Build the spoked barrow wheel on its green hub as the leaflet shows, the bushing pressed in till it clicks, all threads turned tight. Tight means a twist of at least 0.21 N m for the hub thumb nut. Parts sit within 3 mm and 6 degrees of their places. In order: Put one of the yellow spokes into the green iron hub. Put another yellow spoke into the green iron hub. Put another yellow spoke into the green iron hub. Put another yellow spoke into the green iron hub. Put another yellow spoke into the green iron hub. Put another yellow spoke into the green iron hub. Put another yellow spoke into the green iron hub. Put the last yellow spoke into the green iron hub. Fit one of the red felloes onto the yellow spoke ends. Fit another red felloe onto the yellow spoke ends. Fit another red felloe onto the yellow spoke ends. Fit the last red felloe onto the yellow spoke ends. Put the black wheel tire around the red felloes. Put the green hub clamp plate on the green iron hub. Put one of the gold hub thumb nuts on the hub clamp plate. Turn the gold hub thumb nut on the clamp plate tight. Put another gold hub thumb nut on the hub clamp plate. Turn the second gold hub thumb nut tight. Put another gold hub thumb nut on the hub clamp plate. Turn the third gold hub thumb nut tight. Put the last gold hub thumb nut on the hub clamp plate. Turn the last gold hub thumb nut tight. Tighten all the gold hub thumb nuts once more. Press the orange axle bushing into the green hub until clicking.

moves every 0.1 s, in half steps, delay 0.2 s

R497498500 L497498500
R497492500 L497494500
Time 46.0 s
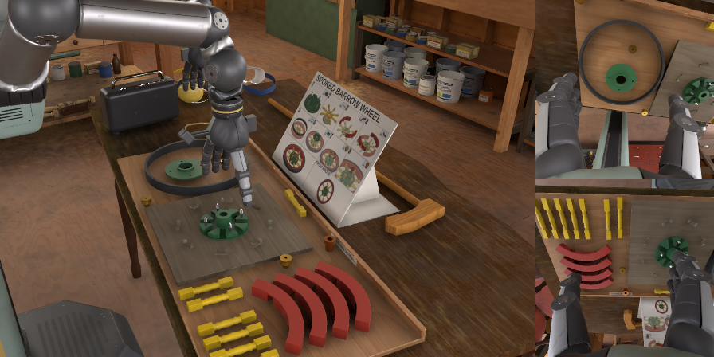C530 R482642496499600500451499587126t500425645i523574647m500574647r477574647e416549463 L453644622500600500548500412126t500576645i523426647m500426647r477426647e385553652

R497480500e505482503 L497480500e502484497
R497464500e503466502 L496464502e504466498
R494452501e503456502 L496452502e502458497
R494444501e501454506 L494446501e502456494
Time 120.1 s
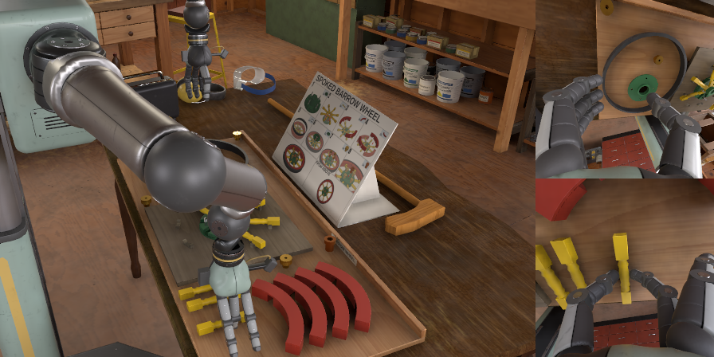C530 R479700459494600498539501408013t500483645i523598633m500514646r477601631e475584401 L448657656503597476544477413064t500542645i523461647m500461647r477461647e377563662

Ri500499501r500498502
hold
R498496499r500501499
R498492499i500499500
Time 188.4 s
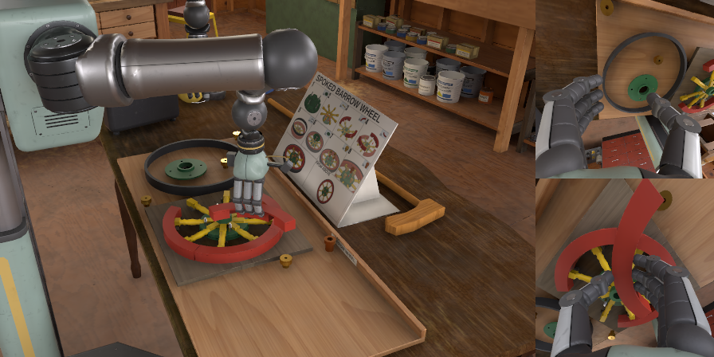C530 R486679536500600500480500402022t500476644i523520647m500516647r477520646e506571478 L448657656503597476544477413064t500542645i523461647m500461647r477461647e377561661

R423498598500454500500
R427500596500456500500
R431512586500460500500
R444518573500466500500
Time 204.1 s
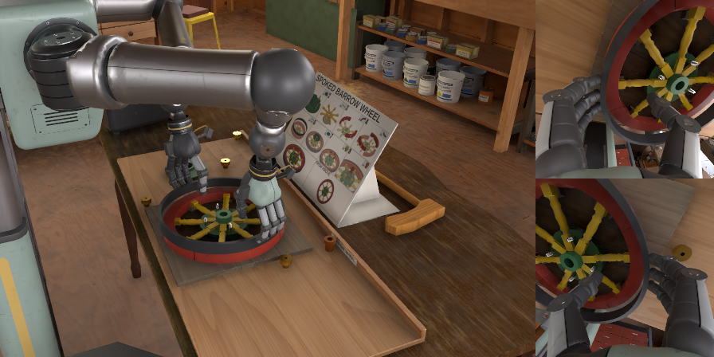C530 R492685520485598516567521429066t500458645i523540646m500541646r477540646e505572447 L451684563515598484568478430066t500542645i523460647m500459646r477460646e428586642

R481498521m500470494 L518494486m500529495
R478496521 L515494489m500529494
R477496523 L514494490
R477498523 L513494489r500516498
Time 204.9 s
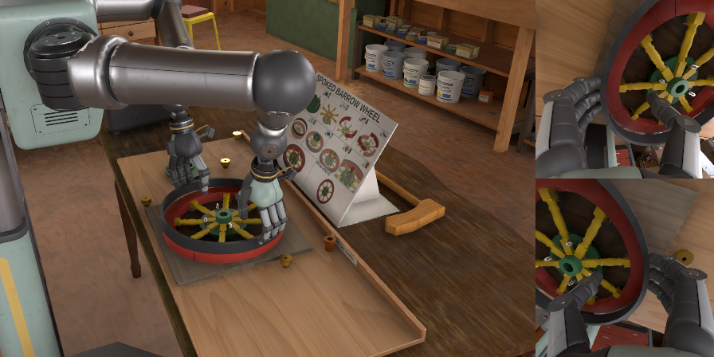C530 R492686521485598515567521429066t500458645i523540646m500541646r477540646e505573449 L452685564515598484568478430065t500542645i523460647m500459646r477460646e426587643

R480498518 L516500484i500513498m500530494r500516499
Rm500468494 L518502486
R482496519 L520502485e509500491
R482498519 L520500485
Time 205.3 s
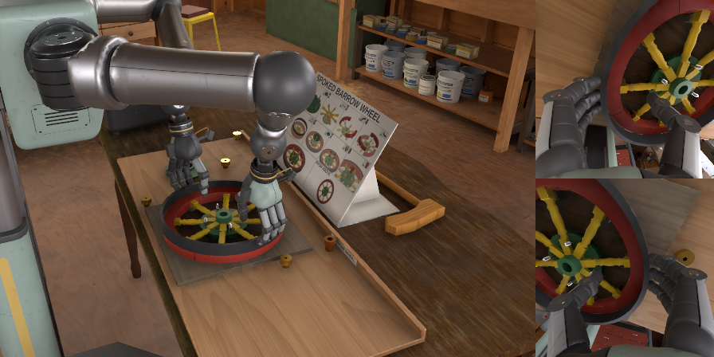C530 R492687521485598515567521429066t500458645i523540647m500541646r477540646e505573449 L451687564514598484568478430065t500542645i523461647m500459646r477461646e426589643

R483500517 L519496484i500512498r500515498
R480504518 L517498483
R480504518 L517500483
R480506518m500468493 L517502483
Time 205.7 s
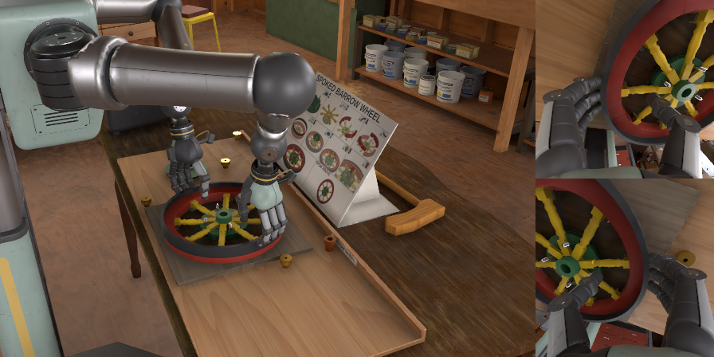C530 R492688521485598516567521429065t500458645i523540647m500541647r477540646e505574449 L452689564515598484568478430065t500542645i523461646m500459646r477460647e427589642

R482506519i500489499 L519502484m500530494
R479506519r500485498 L518502486i500511498
R479504519r500485499 L516500484
R479502519 L517498483i500511499
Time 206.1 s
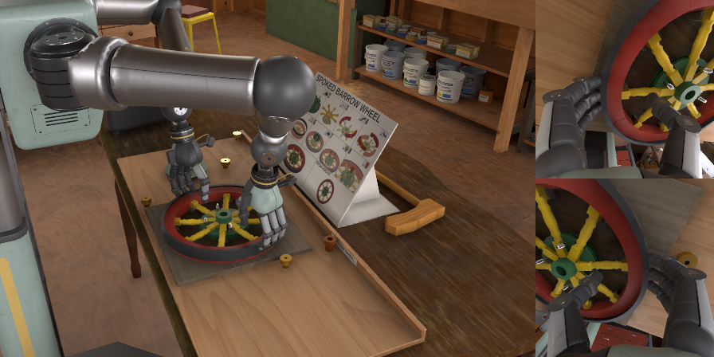C530 R492691521485598515567521429065t500458645i523539647m500541647r477540646e505576449 L452691564515598484568478430065t500542645i523461646m500459646r477460647e426591642

R480500518m500467493 L517498483m500530494r500514498
Ri500490499
hold
R497498500500500500500 L500498500500500500500i500510499r500513498
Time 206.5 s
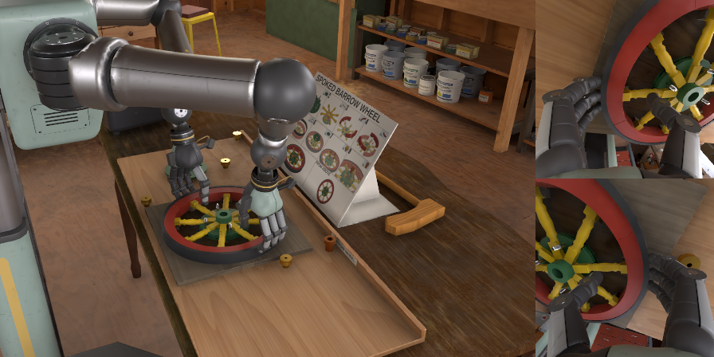C530 R492692521486598516567521429065t500458645i523539647m500541647r477540647e505577450 L452692564514598484568479430064t500542645i523461646m500460646r477461646e427591642

Li500509500
Rr500489498 L503498495i500506500r500509499
Ri500498500m500476493r500494498 Li500502501m500522495r500505500
Ri500500501m500477493r500496498 Li500500501m500520495r500503500
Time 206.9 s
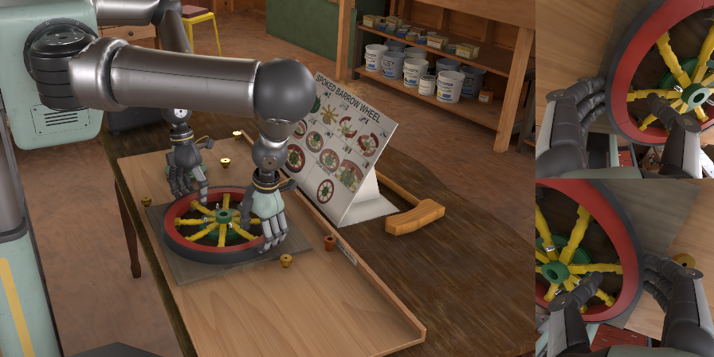C530 R493693519487598514567520429058t500458645i523533646m500533647r477532647e505577449 L450693565513598485568481429058t500542645i523467646m500467646r477467646e427591642

Ri500502500m500479494r500497499 Li500499500m500519496r500502500
Ri500503500m500480494r500499499 Li500498500m500518496r500501500
Ri500504500m500481495r500499500 Li500497500m500517497r500499500
Ri500505500m500482495r500501500 Lt500497500i500499500m500518496r500501500
R494494505m500482495r500501500 L505496496t500501500i500494500m500514497r500497500
R500494500i500503500m500483496r500502500 L499494502t500504500i500491500m500509498r500492500
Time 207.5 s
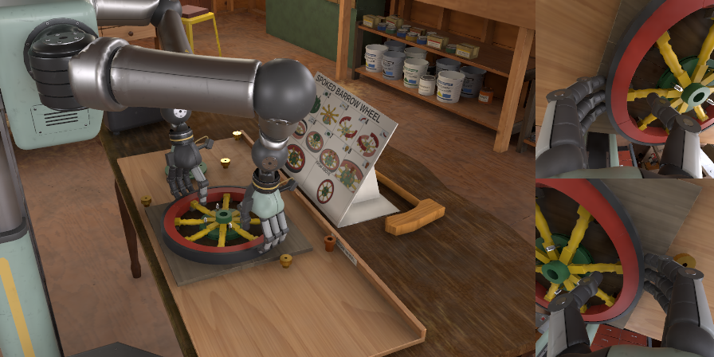C530 R493692520486598515567520429060t500458645i523537646m500535646r477535646e505577449 L450692564513598485568480430059t500542645i523465647m500466646r477466646e427591642

R505492493i500502500r500502500 L491494509t500509500i500488500m500503500r500486501
R508490489m500487497r500504500 L488492514t500511500i500488500m500496501r500484501
R509488487m500492498 L487490515t500512500i500488500m500488502r500486500
R511486488m500499500r500503501 L485488514t500513500i500488500m500477501r500488500
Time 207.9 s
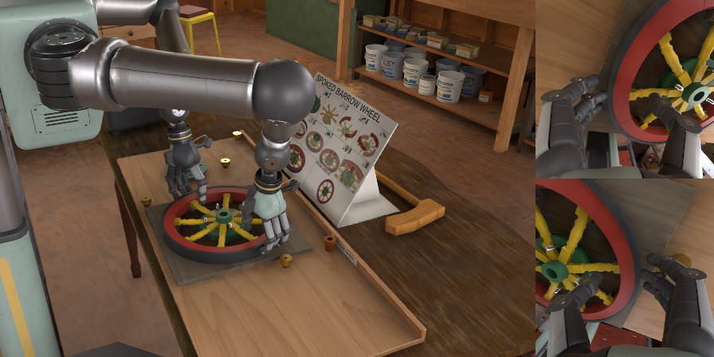C530 R495692518486598515567521429050t500458645i523539646m500525644r477537646e505576447 L449691566514598484568479430063t500548645i523454647m500468646r477454647e424591644

R508478489m500511502 L487478511t500513500i500488500m500475500r500488500
R506468492m500516503 L491468509t500514500i500488500m500478499r500488500
R503460495m500515502 L494466513t500514500i500488500m500483499r500488500
R500456497m500510501 L495472521502502501500t500513499i500488499m500486499r500488499
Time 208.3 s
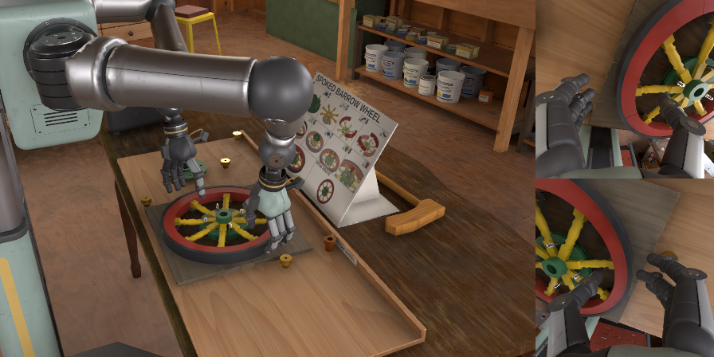C530 R497687516486598516567521429055t500458645i523539646m500530645r477540647e504573443 L447687568514598484568479430103t500562645i523439647m500441648r477439647e421588647

R499444487497506500500 L490474545505504503500t500506500i500491499m500489499r500491499
R505426469493518500500 L488474572507506505500t500506500
R513426443491534499500 L482482598510508507500m500498500r500498500
R519444418487548498500e467470435 L478492614511508508500e422468538
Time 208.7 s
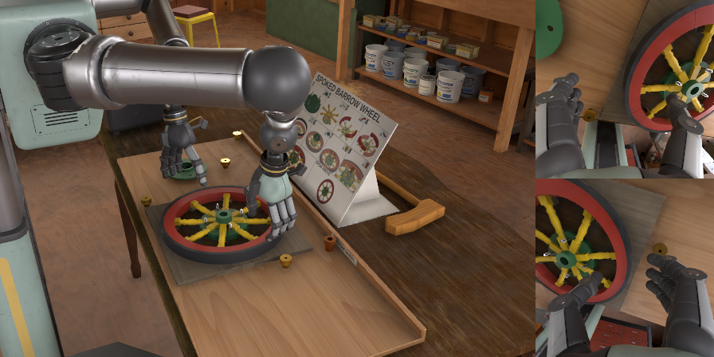C530 R498674512487598514563520425064t500458645i523539646m500539646r477540647e501566438 L445681578512598487567482427126t500573645i523427646m500426646r477427646e413581652

R526460398485558497500e460480428 L479500623513510509500e422472533
R530474389483564496500e455494422 L482504622513510509500e425482526
R530486389486564495500e456506434 L485516612511510508500e443496518
R526494401487558494500 L485530590510508507500e464504509
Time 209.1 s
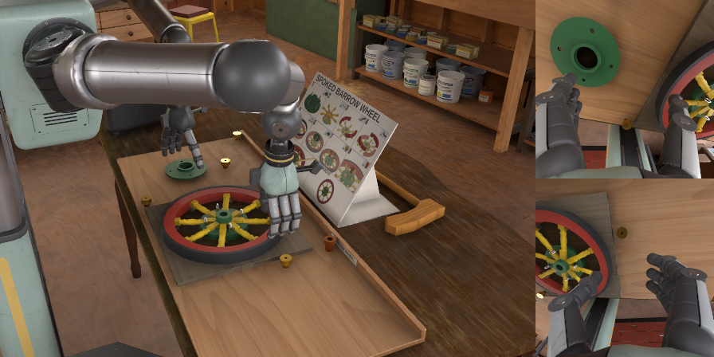C530 R504665492494599508526510404064t500458645i523540646m500540646r477540647e492563421 L441681605505600495562493422126t500576645i523426646m500426647r477426646e396576660

R520500423489544495500 L489536561507504505500
R511506449492530497500 L494538533505502503500
R507506473497516498500 L498528513
R501506488498506499500 L499514502
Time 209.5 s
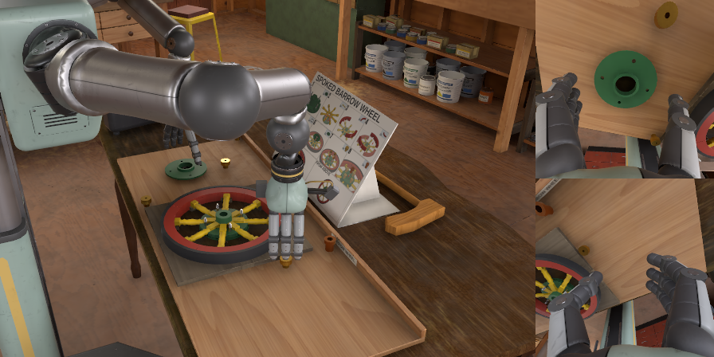C530 R509665474498600502492502400064t500458645i523540646m500540646r477540647e485565410 L439688619500600499559499419126t500576645i523426646m500426647r477426647e390578661

L498502499501500498500
hold
hold
hold
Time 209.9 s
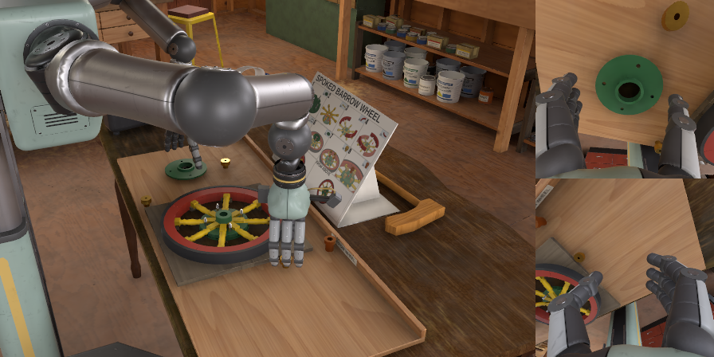C530 R509666473499600501489501401064t500458645i523540646m500540646r477540647e484566410 L439690619501600500559500419126t500576645i523426646m500426647r477426647e391579661

hold
L498502499
L497520490502500501500
L497536483
L498540486500500503500
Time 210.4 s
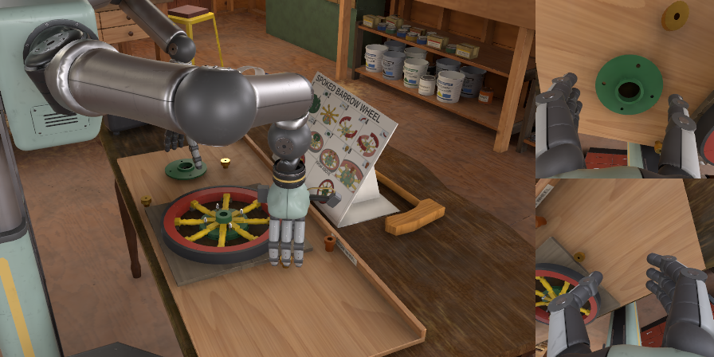C530 R509666473499600501490501401064t500458645i523540646m500540646r477540647e484566410 L439691619501600500559500419126t500576645i523426646m500426647r477426647e392580660

L499534494
L498520499
R497498500
hold
